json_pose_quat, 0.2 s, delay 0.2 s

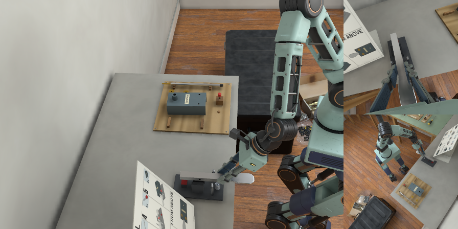R 332 340 909, 54 14 -83, 25 -97 0, 23. Base. Camera 113 1065 1957, 33 -63 -71, -92 -39 -9
{"arm": {"position": [0.332, 0.340, 0.909], "rotation": [0.039, -0.948, -0.121, -0.292], "gripper": 0.023}, "base": [0.000, 0.000, 0.000]}

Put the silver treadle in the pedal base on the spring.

{"arm": {"position": [0.339, 0.343, 0.902], "rotation": [0.038, -0.946, -0.121, -0.300], "gripper": 0.000}}
